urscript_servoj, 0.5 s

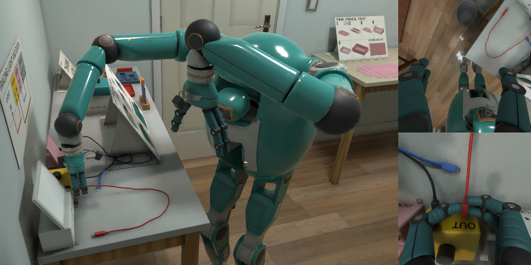R joints 92 54 -106 74 106 -60 -32, 543 -277 28, 0 0 -100, 42 91 0, 5, tips 0 -12 128, 12 11 130, -12 11 130. L joints 99 49 -53 98 -77 110 -16, 427 104 334, 0 0 -100, 0 -100 0, 126, tips 0 75 145, 12 -74 147, -12 -74 147. Torso joints 482. Base. Camera 963 552 757, -66 -55 -51, -66 75 4
servoj([1.6060, 0.9421, -1.8468, 1.2873, 1.8513, -1.0430, -0.5558]) # right
rq_move(244) # right
set_thumb([0.000, -0.012, 0.128]) # right
set_index([0.012, 0.011, 0.130]) # right
set_middle([-0.012, 0.011, 0.130]) # right
servoj([1.7271, 0.8610, -0.9309, 1.7113, -1.3469, 1.9246, -0.2831]) # left
rq_move(0) # left
set_thumb([0.000, 0.075, 0.145]) # left
set_index([0.012, -0.074, 0.147]) # left
set_middle([-0.012, -0.074, 0.147]) # left
set_torso([0.482])
set_base([0.000, 0.000, 0.0000])

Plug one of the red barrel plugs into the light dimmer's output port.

servoj([1.6064, 0.9435, -1.8470, 1.2891, 1.8509, -1.0423, -0.5551]) # right
rq_move(215) # right
set_thumb([0.000, -0.019, 0.129]) # right
set_index([0.012, 0.017, 0.131]) # right
set_middle([-0.012, 0.018, 0.131]) # right
servoj([1.7279, 0.8602, -0.9309, 1.7111, -1.3468, 1.9249, -0.2823]) # left
